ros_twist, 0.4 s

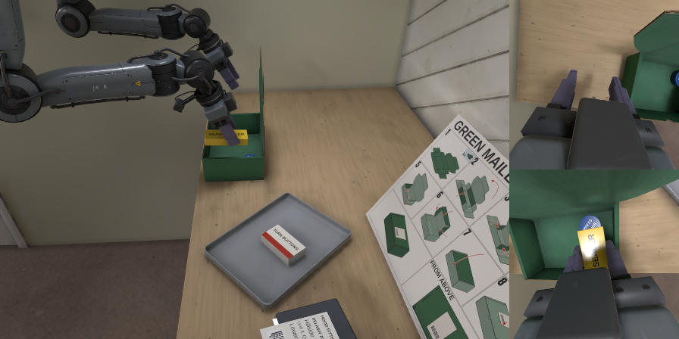R 395 -171 941, 36 5 -93, -16 -98 -12, 39. L 472 127 962, 46 -12 -88, -26 -96 -1, 57. Base. Camera 230 -1010 1455, 21 78 -59, 96 -28 -3

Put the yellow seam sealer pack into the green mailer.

right_twist: {linear: {x: 0.096, y: 0.247, z: -0.040}, angular: {x: -0.21, y: -0.09, z: -0.10}}
right_gripper: {position: 0.029}
left_twist: {linear: {x: 0.000, y: 0.000, z: 0.000}, angular: {x: 0.00, y: 0.00, z: 0.00}}
left_gripper: {position: 0.057}
cmd_vel: {linear: {x: 0.000, y: 0.000}, angular: {z: 0.000}}
